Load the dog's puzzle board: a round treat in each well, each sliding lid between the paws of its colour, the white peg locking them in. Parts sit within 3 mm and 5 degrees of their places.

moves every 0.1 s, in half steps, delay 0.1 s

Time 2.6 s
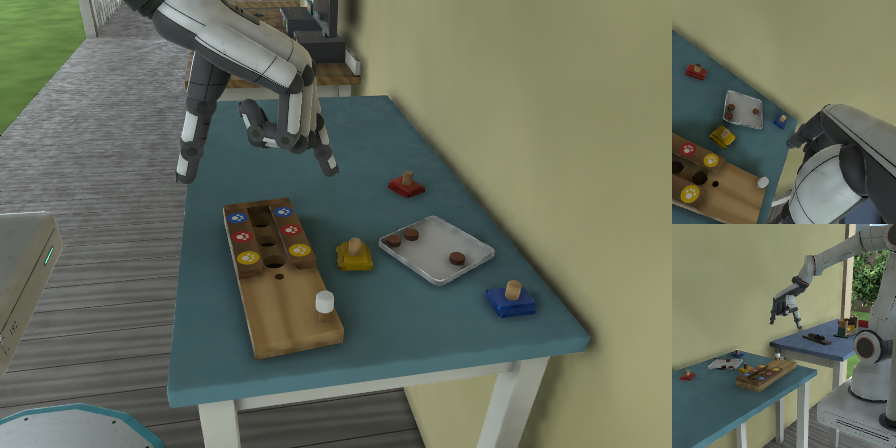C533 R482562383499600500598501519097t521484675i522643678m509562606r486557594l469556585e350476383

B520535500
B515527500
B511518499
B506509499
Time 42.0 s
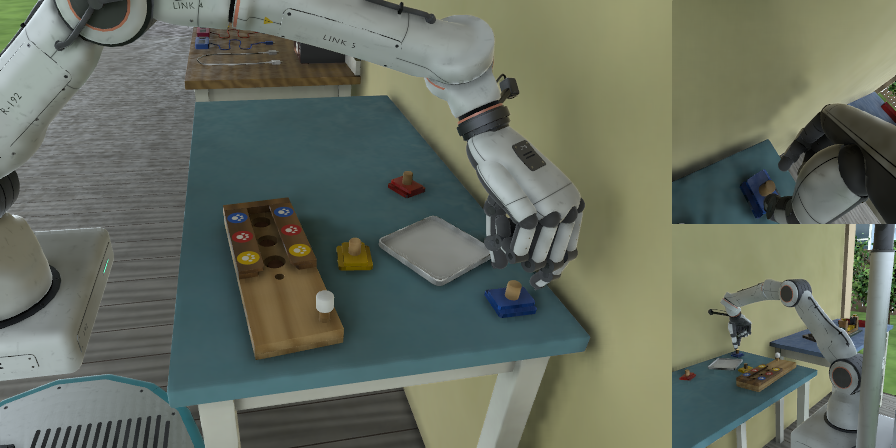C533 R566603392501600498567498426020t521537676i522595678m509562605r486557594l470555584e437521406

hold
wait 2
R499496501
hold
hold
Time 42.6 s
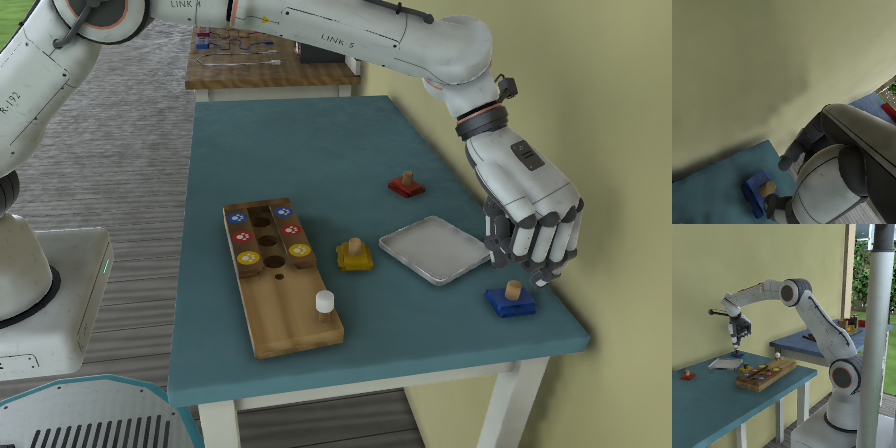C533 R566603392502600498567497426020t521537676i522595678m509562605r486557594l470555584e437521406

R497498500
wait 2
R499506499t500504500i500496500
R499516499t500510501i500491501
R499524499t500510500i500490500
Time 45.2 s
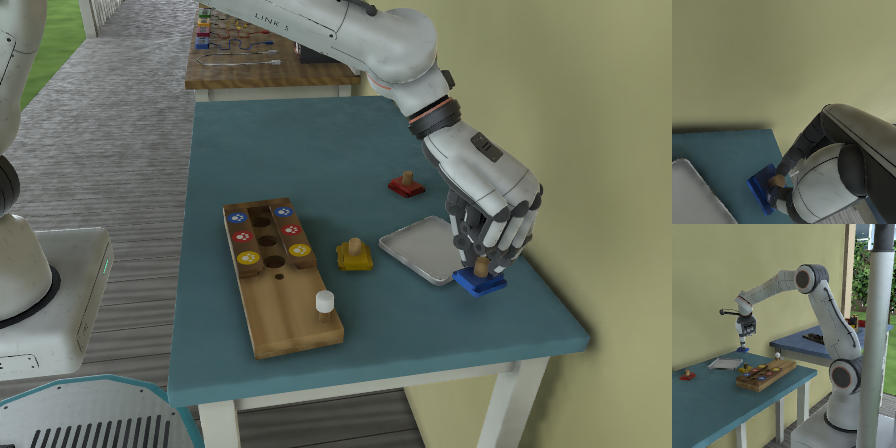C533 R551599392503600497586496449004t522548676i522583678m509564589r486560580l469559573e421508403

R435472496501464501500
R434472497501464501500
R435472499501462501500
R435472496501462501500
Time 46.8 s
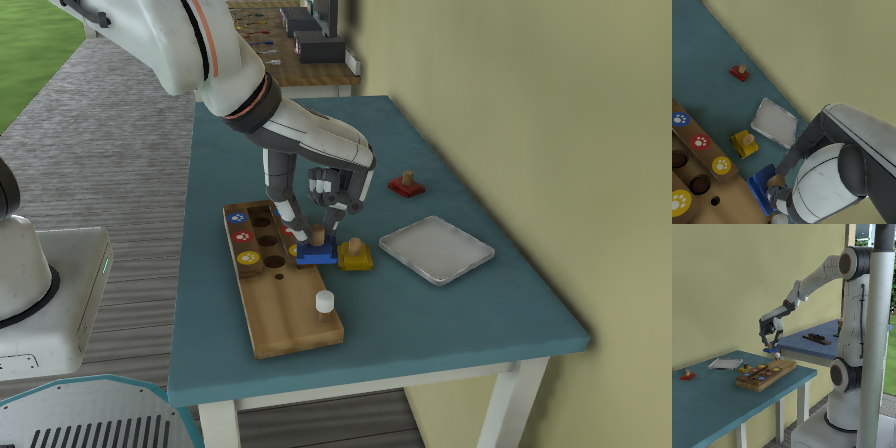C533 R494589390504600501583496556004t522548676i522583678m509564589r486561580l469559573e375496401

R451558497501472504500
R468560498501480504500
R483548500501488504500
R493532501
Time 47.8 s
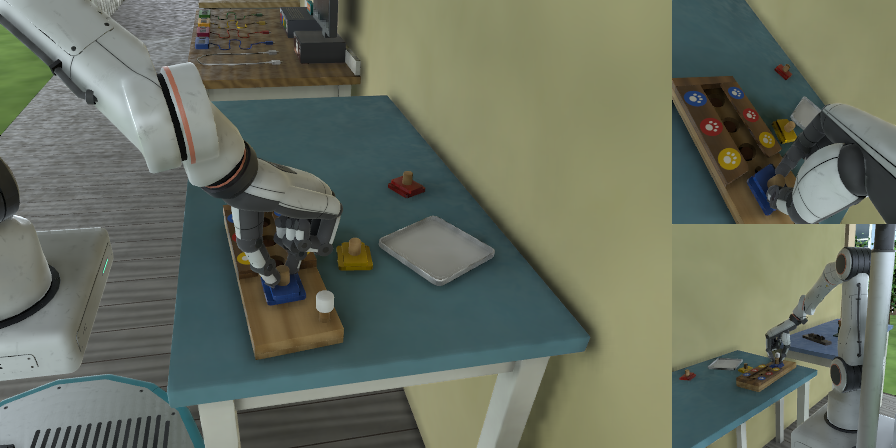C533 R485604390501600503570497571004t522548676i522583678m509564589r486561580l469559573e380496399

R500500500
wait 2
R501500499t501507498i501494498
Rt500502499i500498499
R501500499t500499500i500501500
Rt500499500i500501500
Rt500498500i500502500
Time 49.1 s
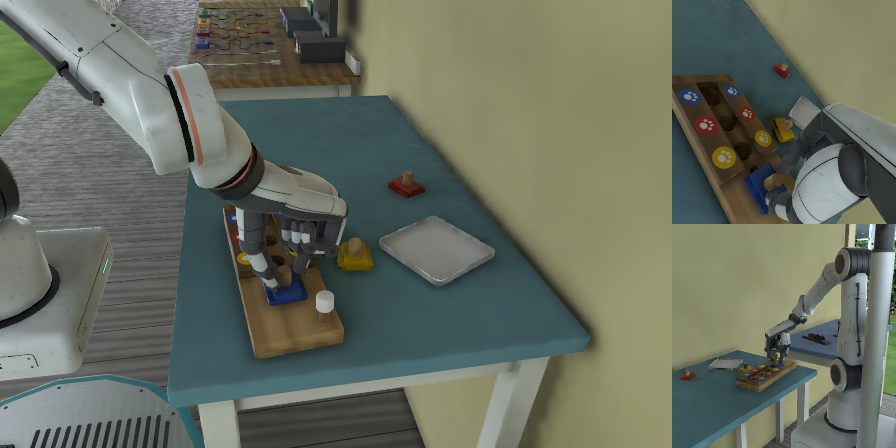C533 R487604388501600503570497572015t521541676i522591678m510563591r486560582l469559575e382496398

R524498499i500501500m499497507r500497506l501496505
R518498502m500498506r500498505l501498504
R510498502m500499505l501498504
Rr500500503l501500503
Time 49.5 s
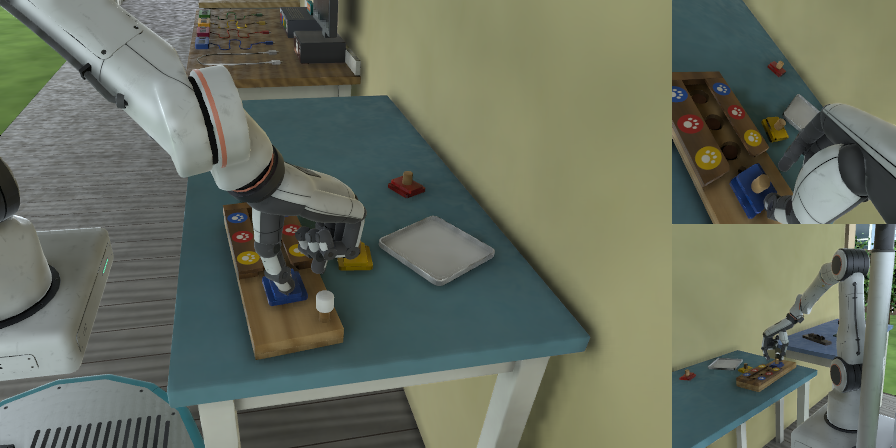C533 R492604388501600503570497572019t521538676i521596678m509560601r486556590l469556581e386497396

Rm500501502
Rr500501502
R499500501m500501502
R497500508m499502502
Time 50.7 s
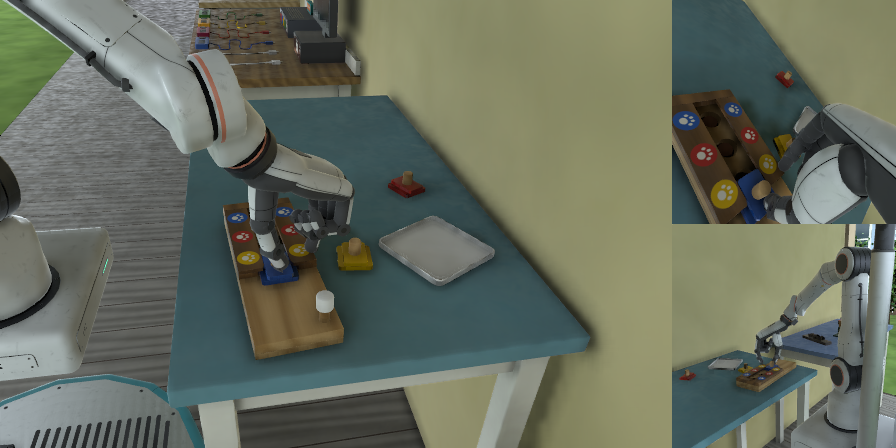C533 R488604402501600502570498571020t521538676i522596678m509562605r486557593l470556584e379496399

R473498584
R471498586
R471498586501500499500
R474498577
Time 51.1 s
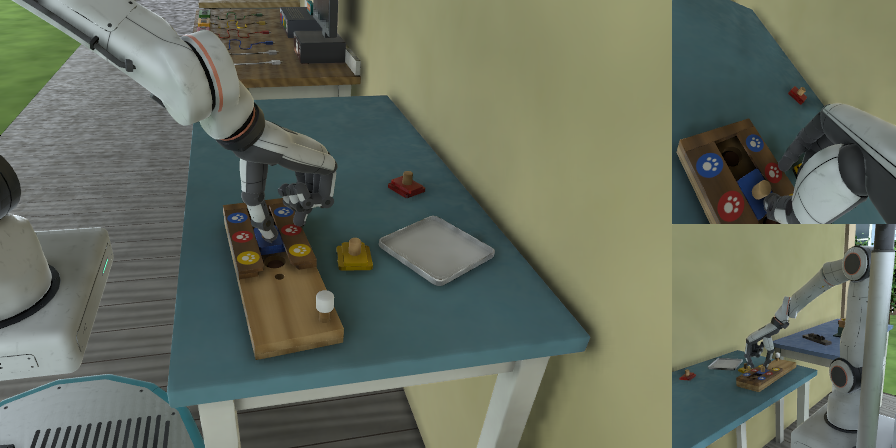C533 R482604420501600502570498571020t521538676i522596678m509562605r486557593l470556584e370496402

R480498563
R486500544
R491498525
R496498510
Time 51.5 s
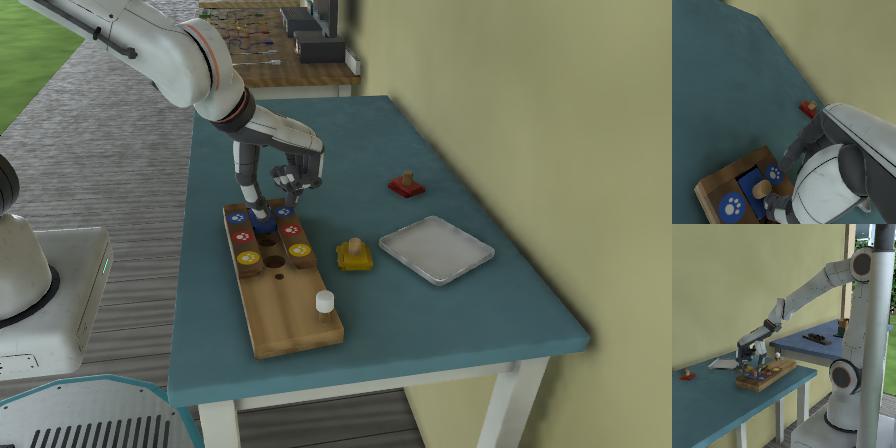C533 R478604432502600501570498571020t521537676i522596678m509562605r486557593l470556584e364496401

hold
hold
R500486497t500500501
R504470499
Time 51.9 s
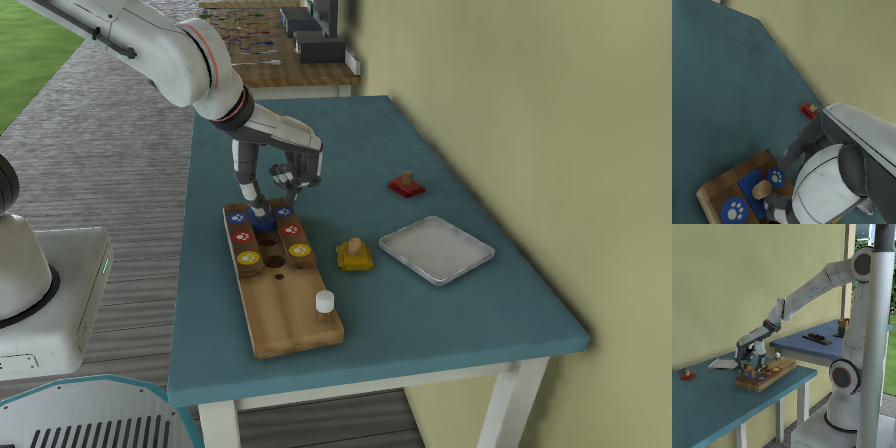C533 R478604433502600502570497571020t521537676i522596678m509562605r486557593l470556584e364496401

R522458509500494500500
R541458522500486500500
R561474538500482500500
R577492554500478500500
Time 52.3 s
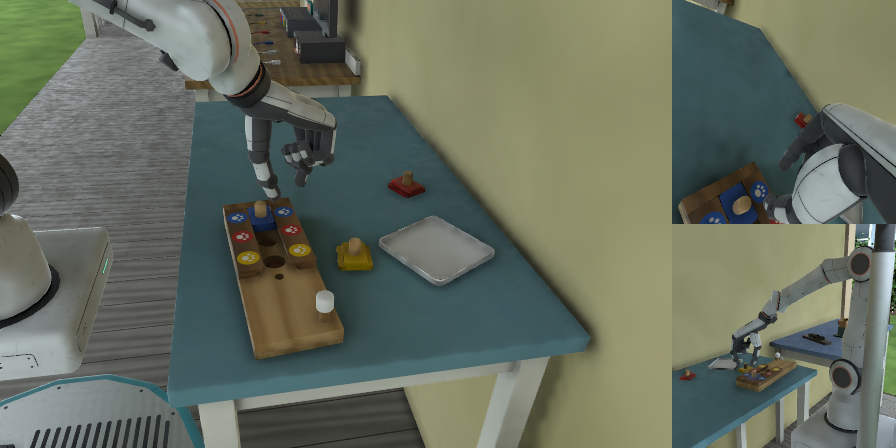C533 R484595436502600502565497576020t521537677i522596678m509562605r486557593l470556584e367496401

R582502560500476500500
R579504560501476499500
R578504558503476497500
R581506558503476497500
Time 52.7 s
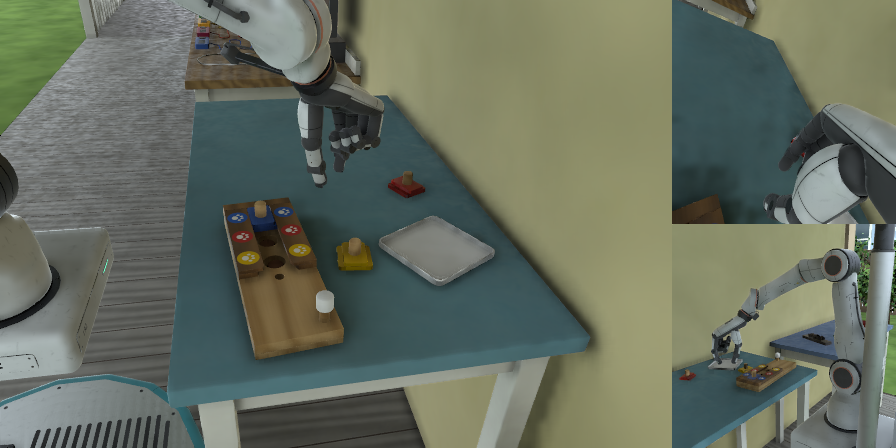C533 R501596450500600502550498586020t521537677i522596678m509562605r486557593l470556584e390497403

R581508558503476497500
R578508558503476497500
R578510558503476497500
R577514557504476499500
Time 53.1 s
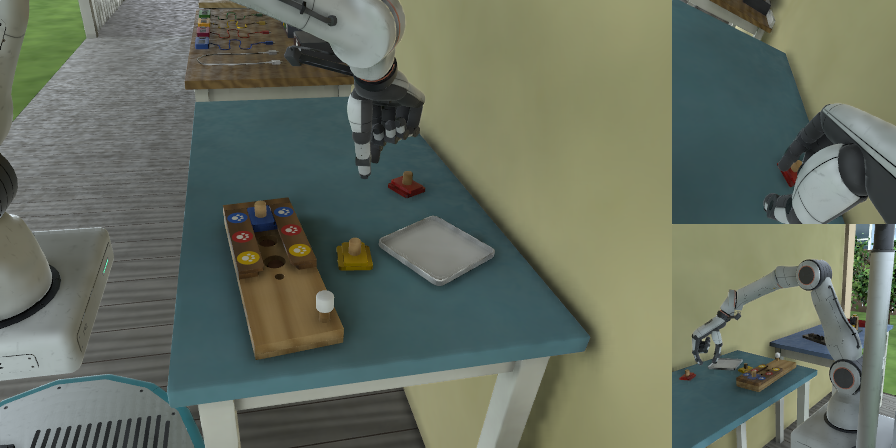C533 R519598463500600502533498594020t521537677i522596678m509562605r486557593l470556584e413505408

R574520554503478497500
R564520547503482497500
R547514535503486497500
R531510520503492497500
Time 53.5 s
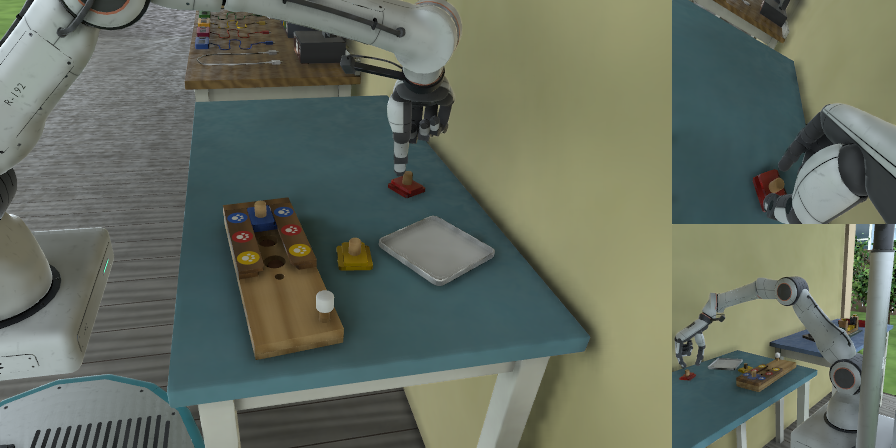C533 R534602474499600503517497598020t521537677i522596678m509562605r486557593l470556584e433519414

R514502509503496497500
hold
hold
hold
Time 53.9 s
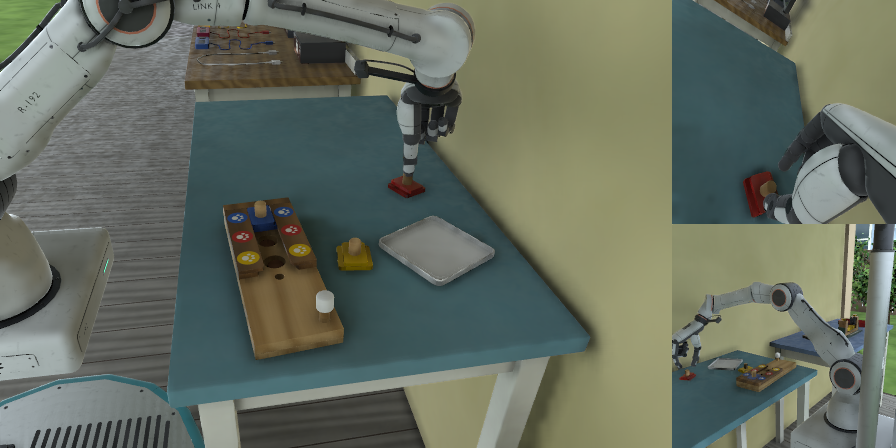C533 R537603477500600504514497599020t521537677i522596678m509562605r486557593l470556584e439524416

hold
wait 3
R499506499t500507499i500495500
R499514499t500513499i500489500
R499522499i501488500
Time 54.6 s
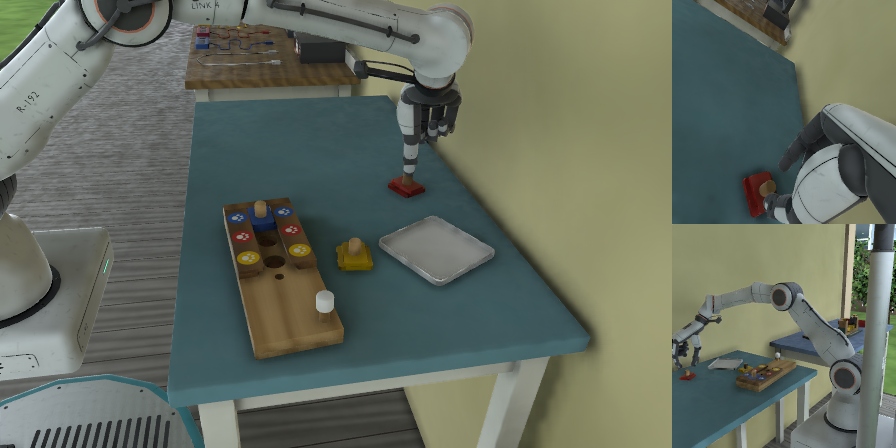C533 R537603477500600504514496599018t521539677i522595678m509562605r486557593l470556584e438524416

R499522499t500502499i500497499m500500499
R500520500t501505499i501495498m500500496r500501497l500500497
R499516501t500501501i500498501m499500500r499500500l500500501
Rt500501500i500498500m500500501l500500501
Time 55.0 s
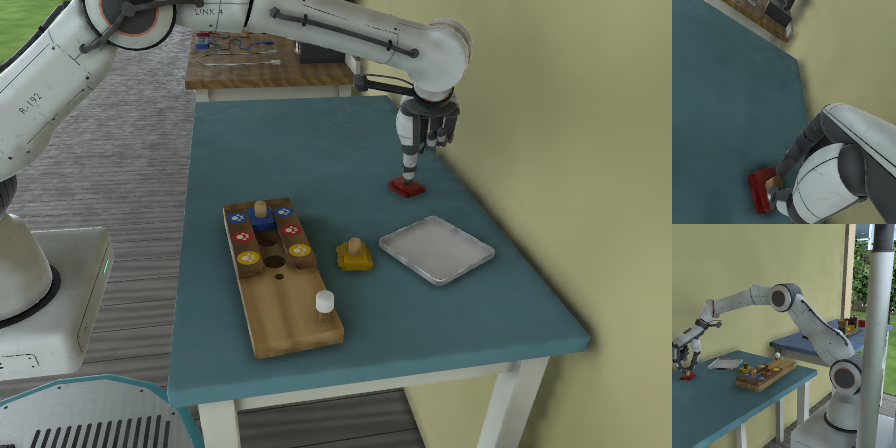C533 R538608477500600504514496599003t521548676i522584677m509562604r486557593l470556584e439525416

R497506497t501504498i501494498m500500498r500500498l500501498
Rt501506497i501493497m500500495r500500496l501501496
Rt501509498i501491498r500500496
R499498499t501510498i501491498m500500496r500500496l501501497
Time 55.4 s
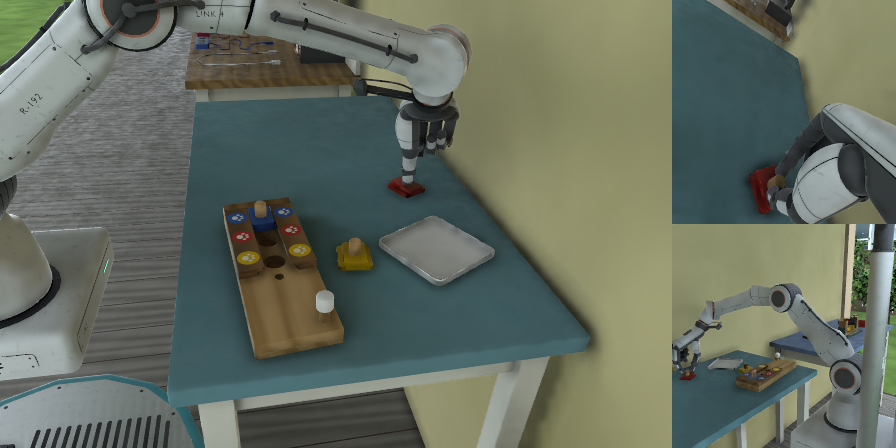C533 R537610477500600504514496599004t521548676i523583677m509562602r486557590l470556582e439525416

Rm500500496r500501496l501501497
Rm500500496r500501496l501501497
Rm500500496r500501496l500501497
R499496499m500500496r500501496l500501497
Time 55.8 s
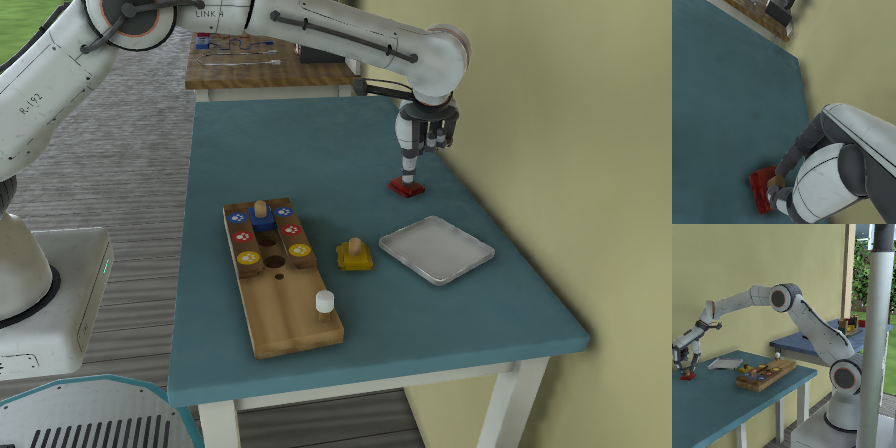C533 R537610477500600504514496599003t521548676i522583678m509563597r486558586l470558578e439525416

R496486496m500500496r500501496l500501497
R492472488500502500500m500500496l500501497
R478464466500504500500m500501496r499502498
R465464443500506500500
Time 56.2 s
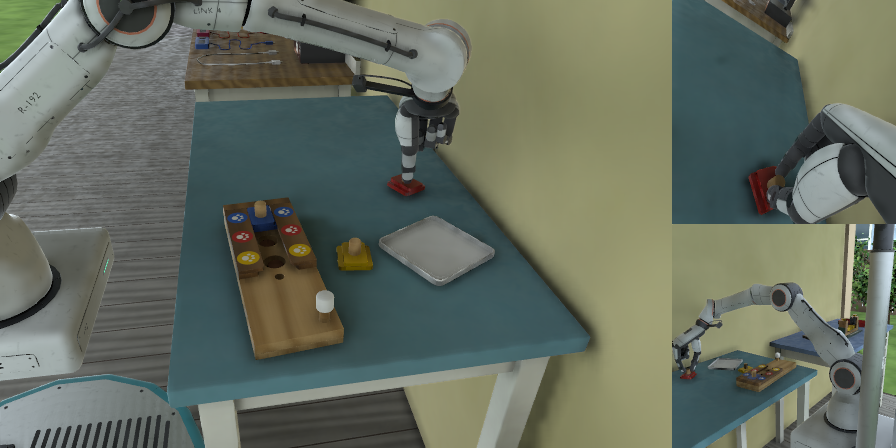C533 R537607476500600504515496599003t521548676i522583678m509563592r486559581l469559573e438524416

R455468427500508500500
R450472418499510501500
R447476413499510501500
R448480414499510501500
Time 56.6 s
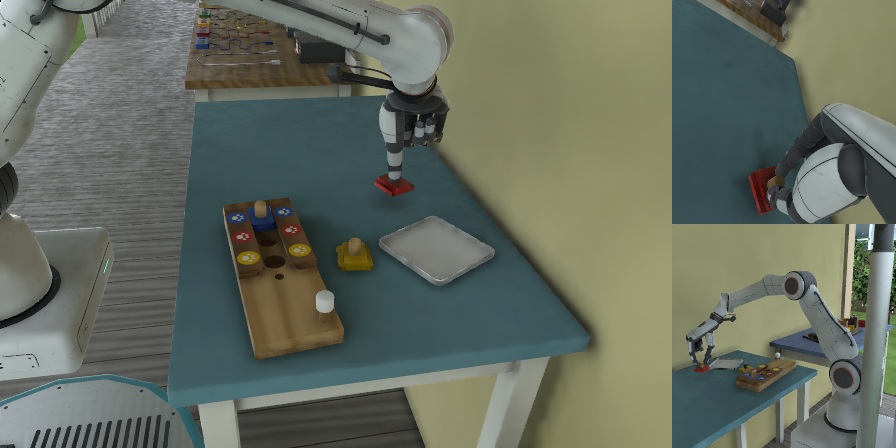C533 R528601461501600504521496598004t521548676i522583678m509564589r486560580l469559573e426512409

R445486414499510501500
R445488414500510503500
R447488415500508503500
R447490413497508503500
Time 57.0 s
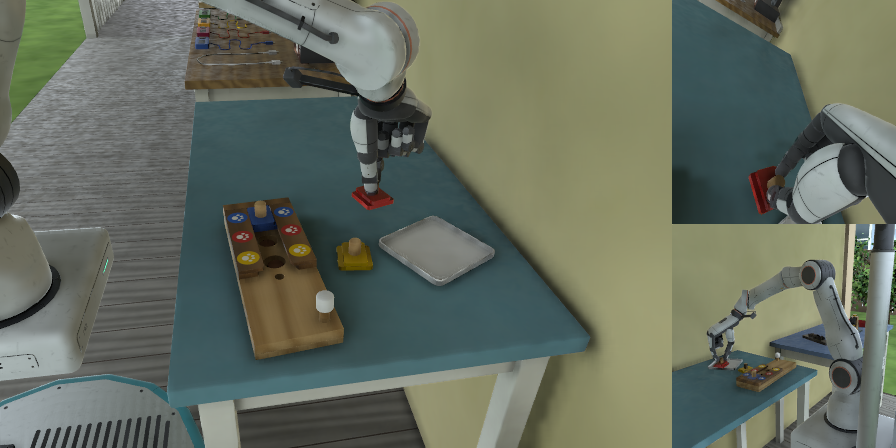C533 R516597442502600504529495596004t521548676i522583678m509564589r486560580l469559573e412504402

R447494413497510503500
R444494412499510501500
R445496414499510501500
R447496413498510504500
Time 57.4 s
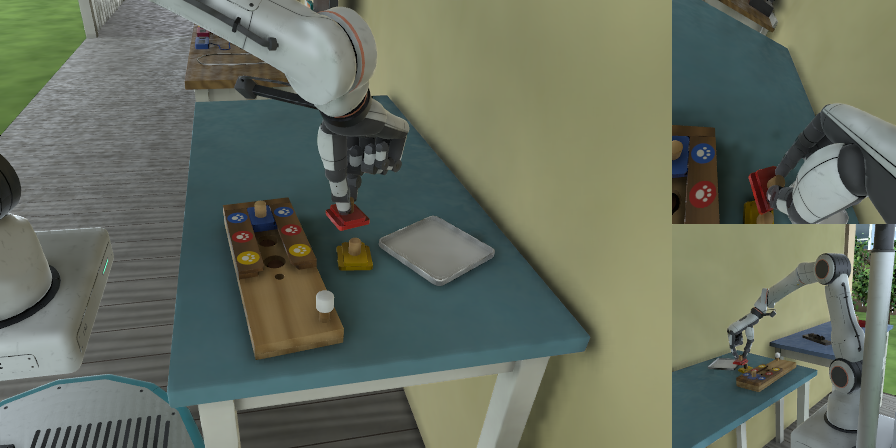C533 R505596423502600504536495593004t521548676i522583678m509564589r486560580l469559573e400499398

R445498411498510504500
R445500411497510503500
R445500414497508503500
R451504420499508501500
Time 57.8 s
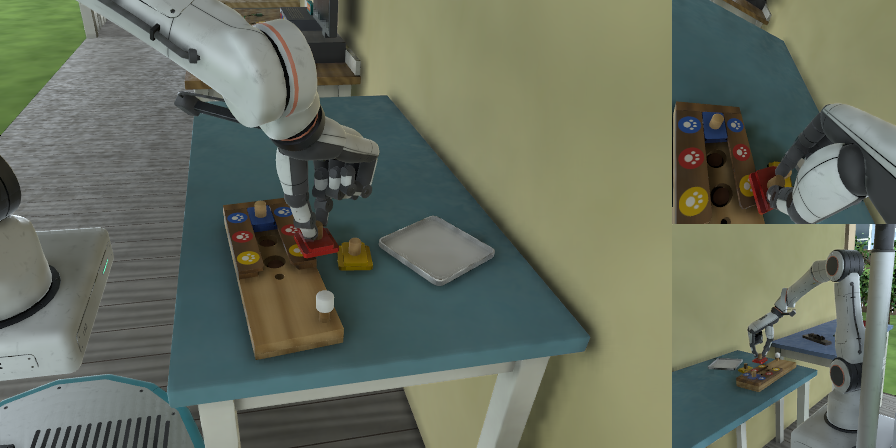C533 R494596404503600504544495590004t521548676i522583678m509564589r486560580l469559573e390497396

R462520434499508501500
R476536457
R486538477
R496524493497500503500
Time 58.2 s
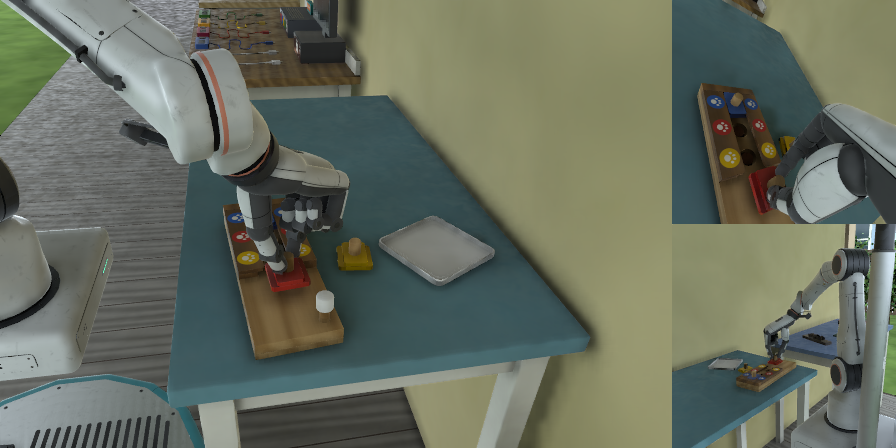C533 R485600390503600505548495587004t521548676i522583678m509564589r486560580l469559573e386497396

R497512500
R499504501
hold
hold
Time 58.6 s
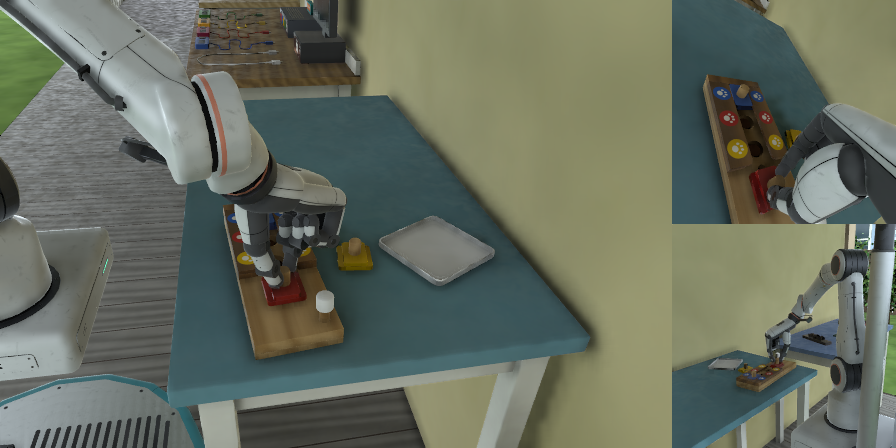C533 R485604389502600504548496587004t521548676i522583678m509564589r486560580l469559573e388497395

hold
Rt500507498i501493498r500501499
R500500497t500502499i500498499
Rt500499500i500501500r500499500
Rt500499500i500501500r500499500
R500498500t500498500i500502500
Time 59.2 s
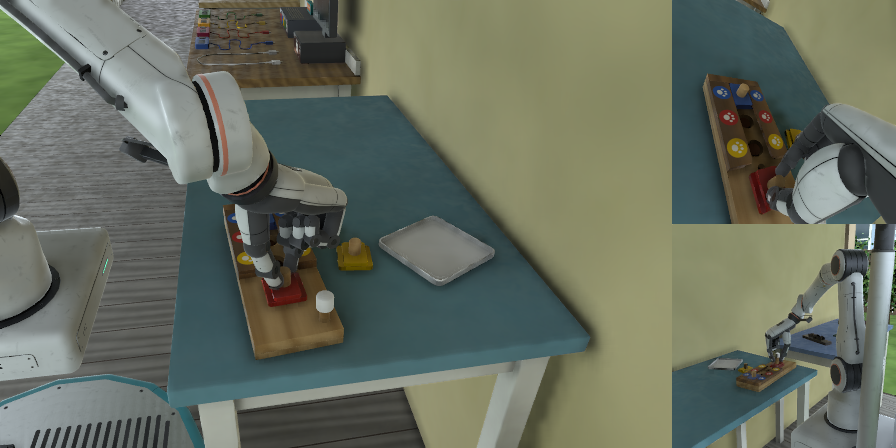C533 R485604389502600503548496587006t521547676i522585678m509564589r486560580l469559572e388497395

R503498500t500498500i499502500
R510498496t500495500i499506500m500499502r500500502l500499502
R519500493t500492500i499510500m500500503r500499505
R524500496m500498509l501497507
R523498503m500499506r500498509l501499504
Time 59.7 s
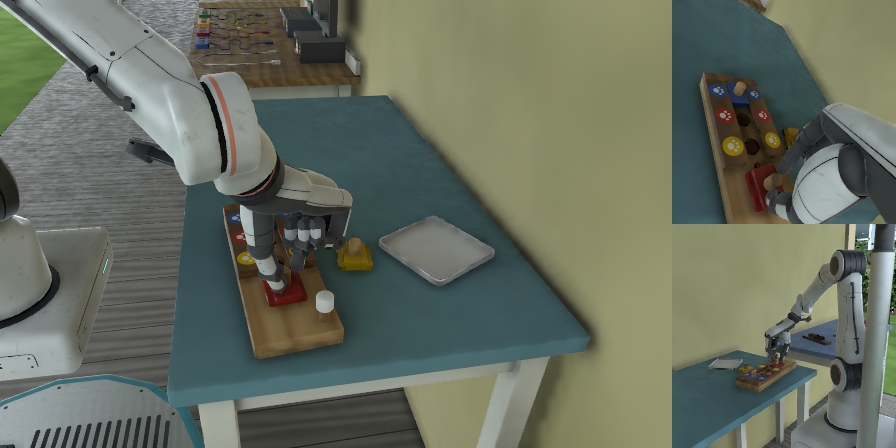C533 R487604388502600503548496587015t521541676i522591678m509563591r486559582l468559574e390497394

R514498503m500497507r500499507l502497505
Rm500498506r500499506l501498504
Rl501498504
Rr500500502
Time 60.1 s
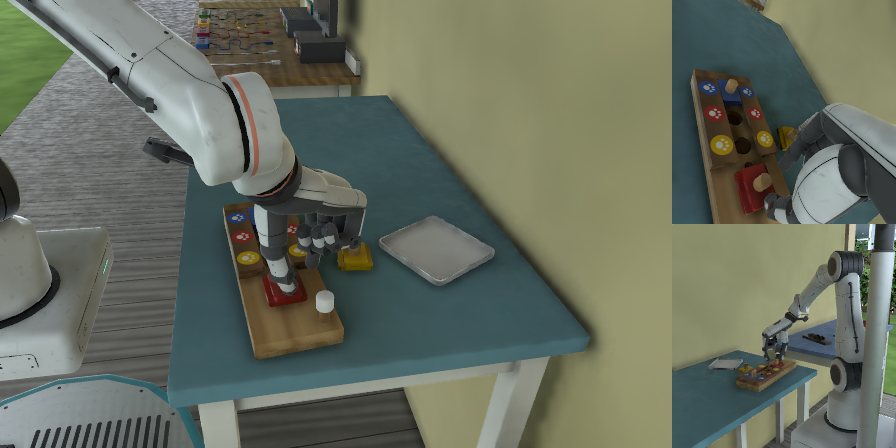C533 R491604389501600503548497587019t521538676i521596678m509560600r486557591l470555581e393498393

R499498501m499501502l500501502
hold
Rm500501502
R499500501m500502502
hold
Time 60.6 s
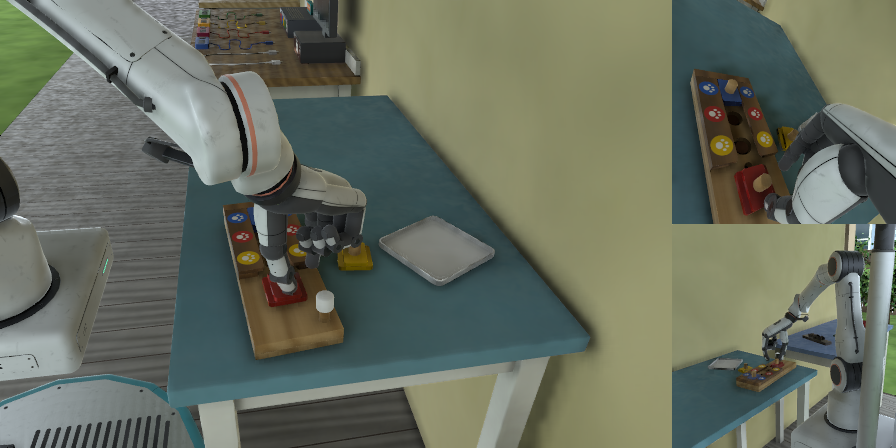C533 R491603389502600503548496587019t521537676i521597678m509560604r486557593l470555584e392498393

R499498501
R499498501
hold
R497500506
R495498513
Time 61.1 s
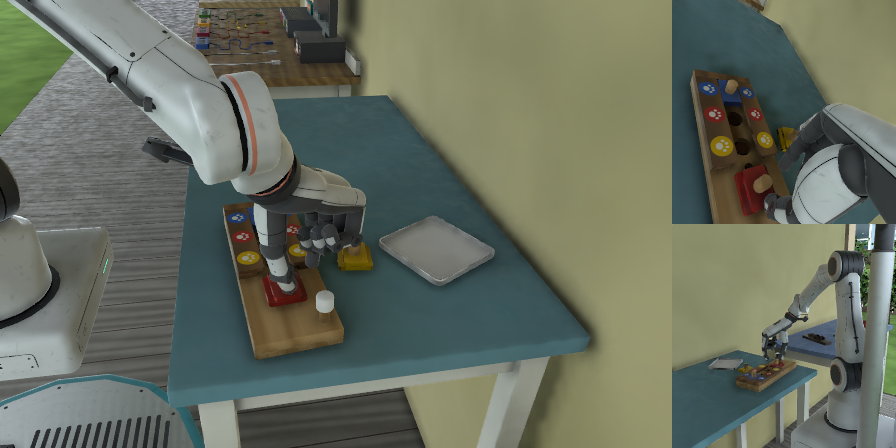C533 R491603389502600503548496587020t521537676i521597678m509562605r486557593l470555584e392498393

R492498521
R491498525
R489498529
R489500532
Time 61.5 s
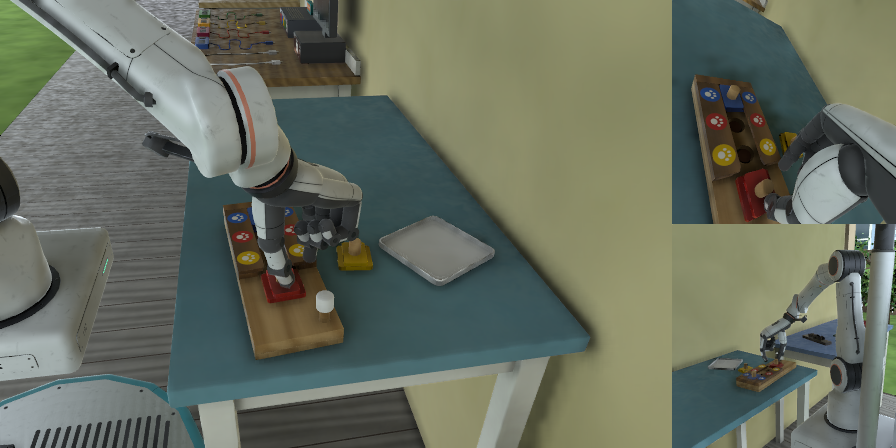C533 R489603393502600503548496587020t521537676i521597678m509562605r486557593l470555584e390497395

R488498539
R485498545
R480498558
R477498569
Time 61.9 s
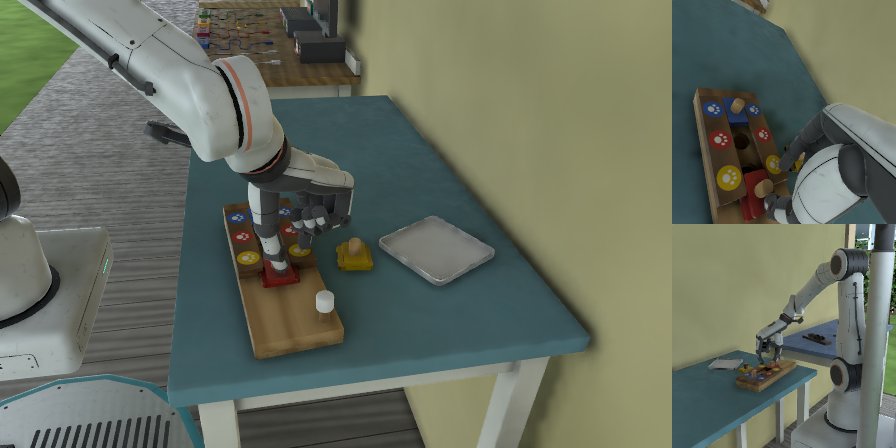C533 R487604402502600503548497587020t521537676i521597678m509562605r486557593l470555584e386496397

R476498573
R479498565
R483498549
R489498532
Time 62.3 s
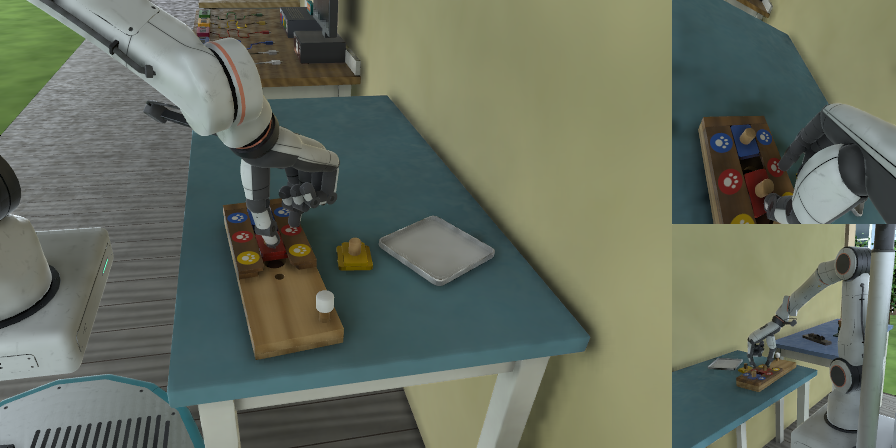C533 R482604416502600502548497587020t521537676i521597678m509562605r486557593l470555584e378496400

R495500515
R498500504
hold
hold
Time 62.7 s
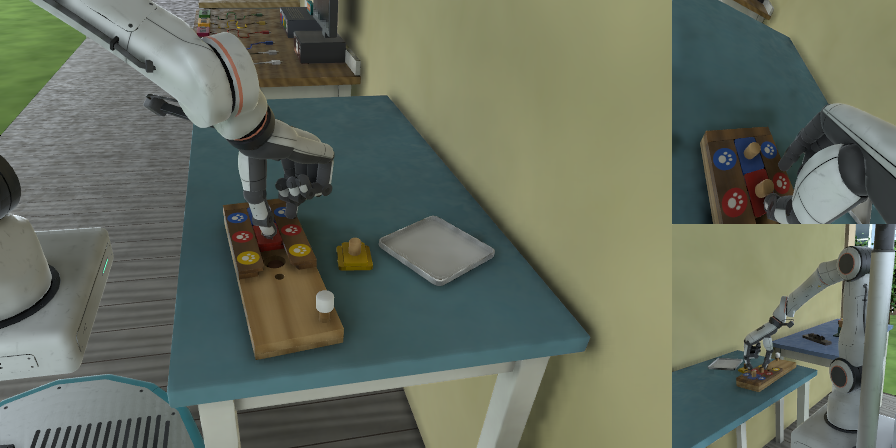C533 R480604421502600503548497587020t521537676i521597678m509562605r486557593l470555584e376496401

hold
hold
R499500499
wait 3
R500484497
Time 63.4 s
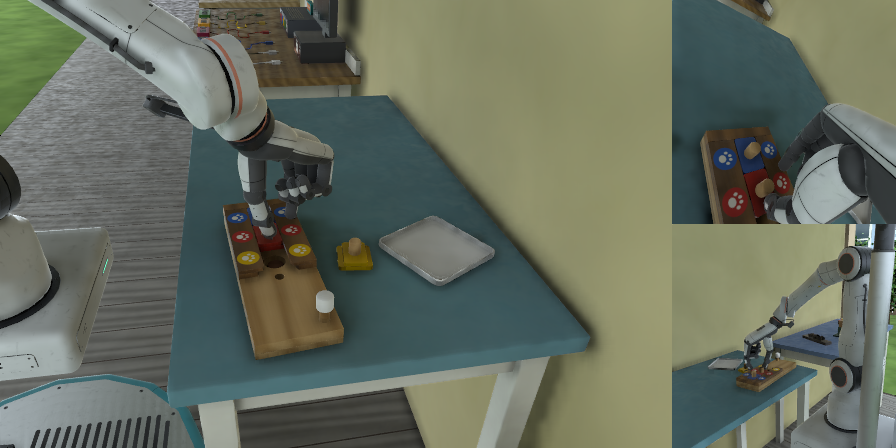C533 R480604421502600503548496587020t521537676i521597678m509562605r486557593l470555584e376496401

R506470494
R524460491500498500500
R548460487500496500500
R574484488500494500500
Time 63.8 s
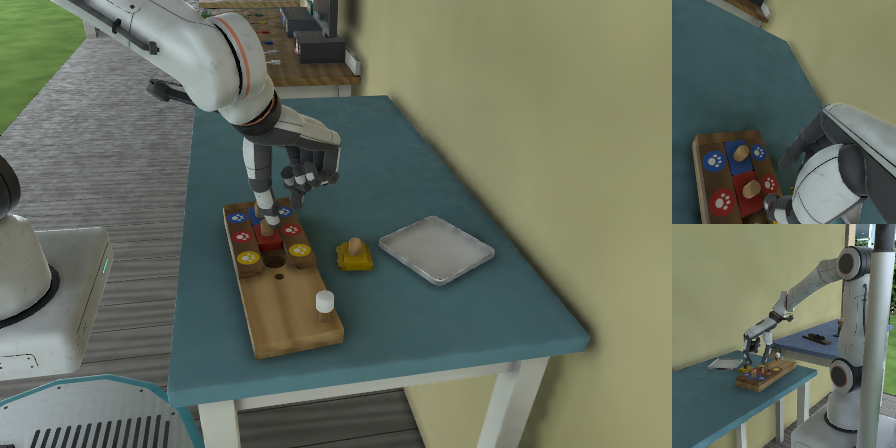C533 R484597419502600503547496588020t521537676i521597678m509562605r486557593l470555584e376496401

R589512489501492501500
R589528489501490501500
R579530490500492500500
R557526493500494497500
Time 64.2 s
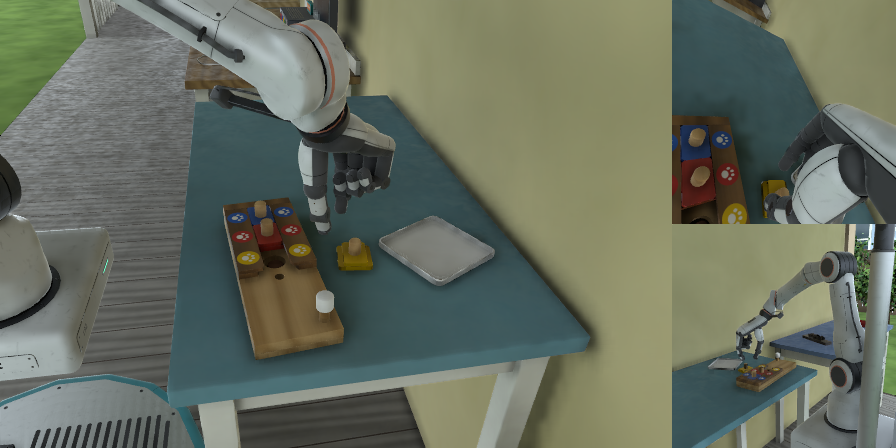C533 R503599417500600504542497591020t521537676i521597678m509562605r486557593l470555584e396498397

R535518497
R517508498
hold
hold
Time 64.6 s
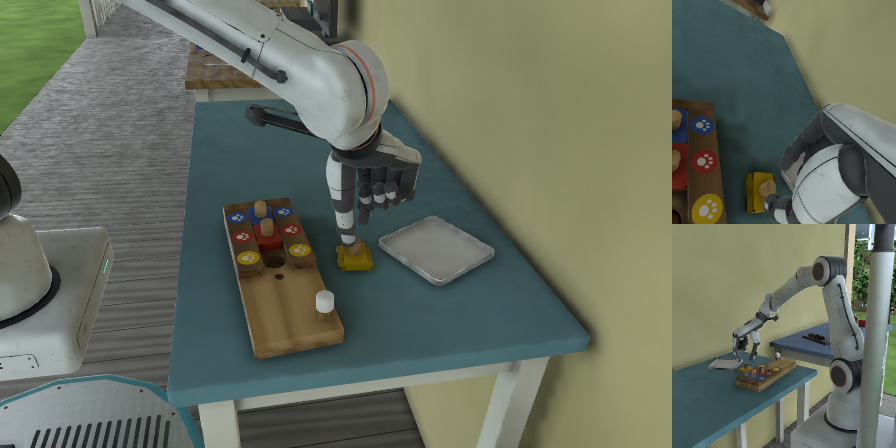C533 R510603417500600504540496592020t521537676i521597678m509562605r486557593l470555584e407502396

R497498500499500499500
hold
hold
R497506500t500502500i500497500
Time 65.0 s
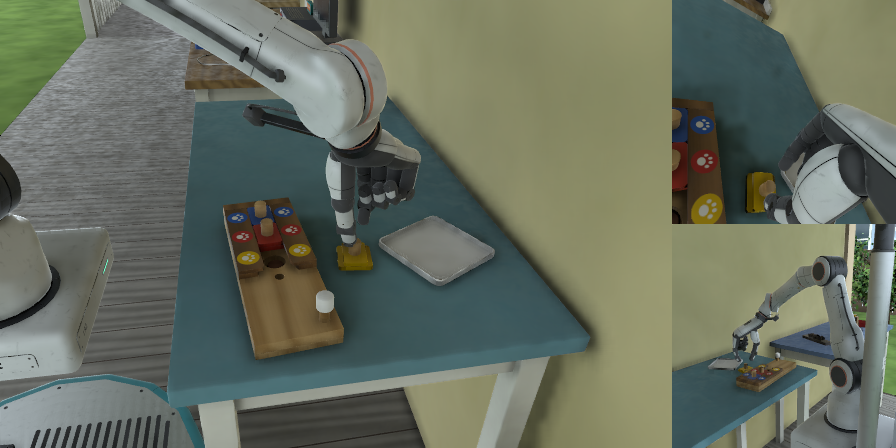C533 R510603417501600503540497592020t521537676i521597678m509562605r486557593l470555584e406502396

R497514500t500507500i500491500
R499522501t501511500i501488500
R499524501t500510500i500494500
R497522500t500503500i500494500
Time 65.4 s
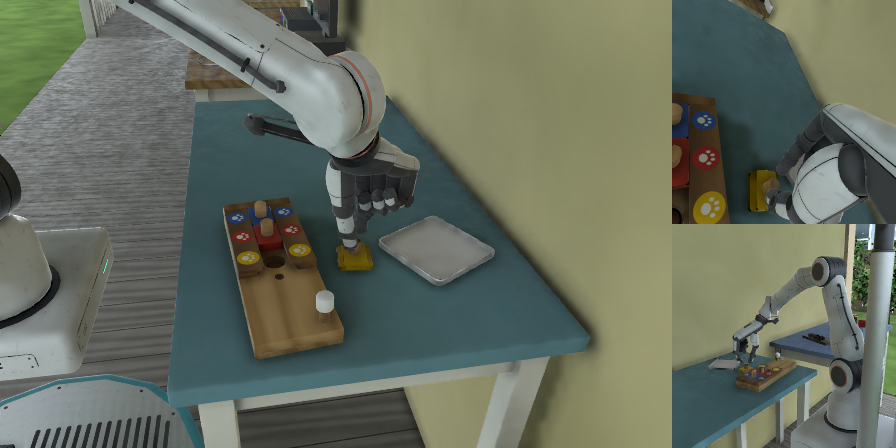C533 R510607417501600503540497592007t522546676i522587678m509562605r486557593l470555584e407502396

R497516500t500502500i500497500
R499508499i501496499
Rt501506498i501494497m500500497r500501497l501501498
Rt501509497i501491497m500499495r500500496l501501496
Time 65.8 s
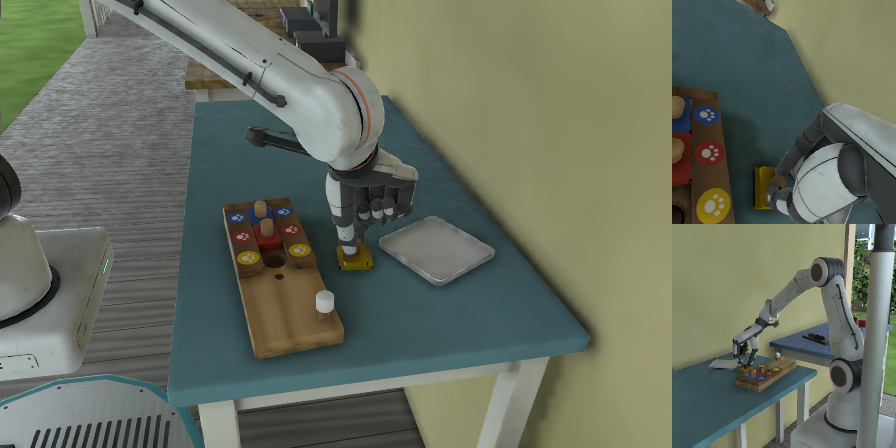C533 R510610417501600503540497592004t521548677i522584678m509562605r486557593l470556584e409503396

Rt501509497m500500495r500500496
Rm500500495r500500496l501501496
Rm500500496r500500496l501501497
Rm500500496r500501496l500501497
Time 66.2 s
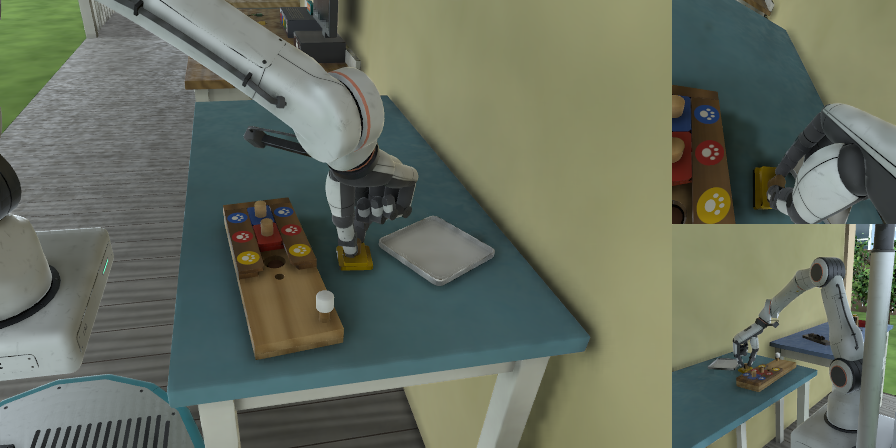C533 R510610417501600503540497592003t522548676i522583678m509562599r486557588l470557579e409503396

Rm500500496r500501496l500500497
R497496500t501509498m500500496r499501496l500501497
R496484498500498500500m500500496r499501496l500501497
R494470497m500500496l500501497
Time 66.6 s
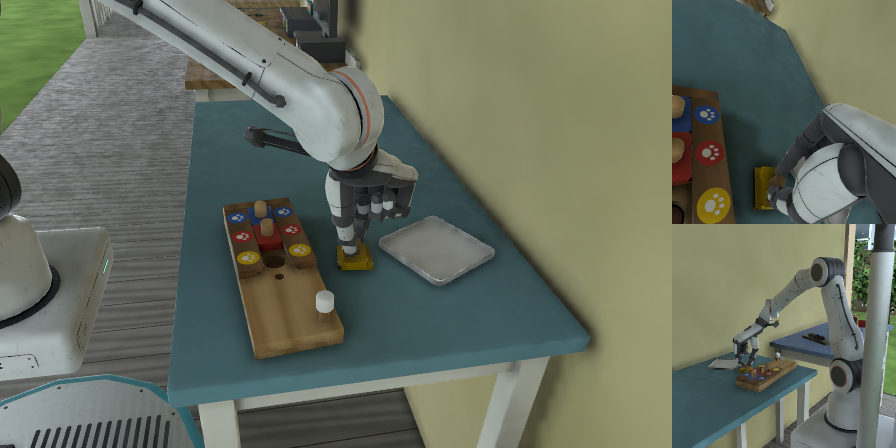C533 R510609417501600503540497592003t522548676i522583678m509562594r486558583l470558575e409502396

R488450487501496499500m500501496r500502498l500501498
R475436474500494500500
R461434460500492500500
R450444448500488503500m500501499r499502499
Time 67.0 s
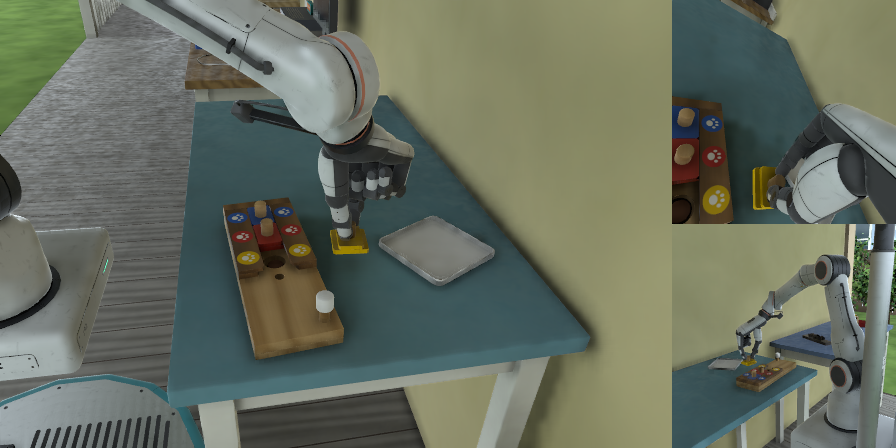C533 R506598413502600503536496593004t522549676i522584678m509563589r486560580l469559573e404501396

R439474436500484503500
R435502432500484503500
R432516429500484503500
R436518433498484504500
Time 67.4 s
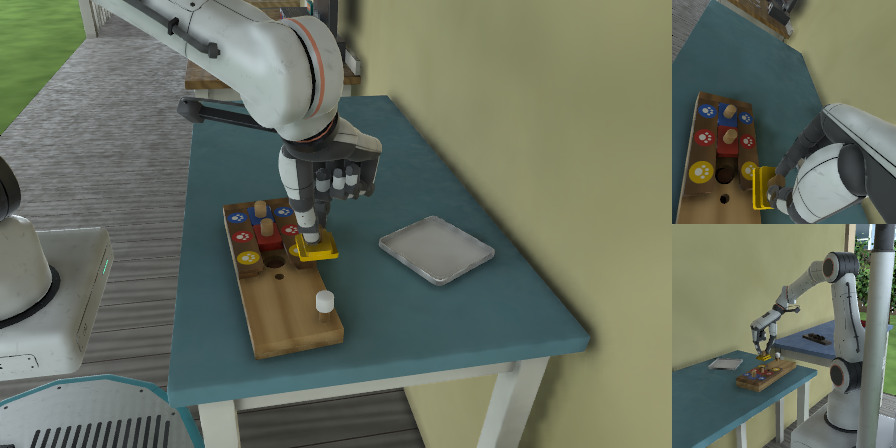C533 R494594399502600504526495596004t522549676i522584678m509564589r485561580l469560572e396499394

R453532451498486504500
R471544472
R485540487498496504500
R493526496
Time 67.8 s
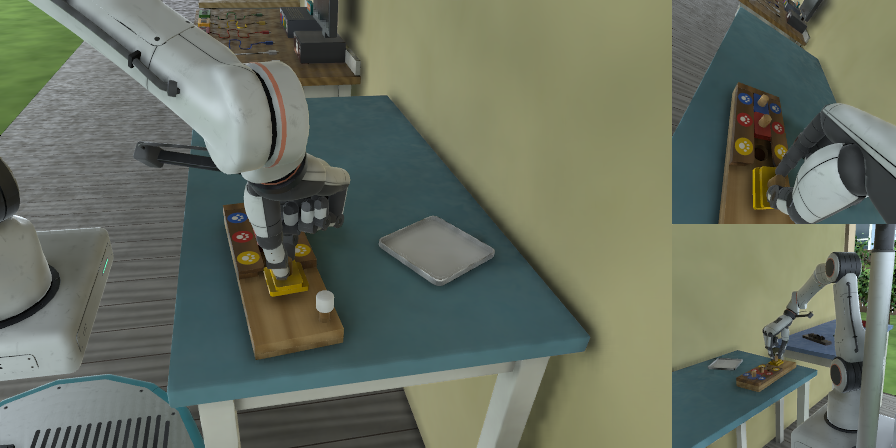C533 R485601390501600504518496598004t522548676i522584678m509564589r485561580l469560572e396499392

R499512499
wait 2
R500500500t501507498i501494498
Rt500502499i500498499
R501500499t500499500i500501500
